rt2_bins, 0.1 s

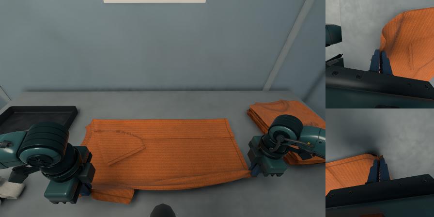R 391 -307 857, 1 1 -100, -100 -1 -1, 4. L 300 203 932, 6 0 -100, 100 1 6, 4. Base. Head 0 40. Camera 114 0 1365, 77 0 -64, 0 -100 0

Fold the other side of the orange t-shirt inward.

0 130 128 129 128 128 128 242 136 128 132 128 126 128 242 128 128 128 128 128
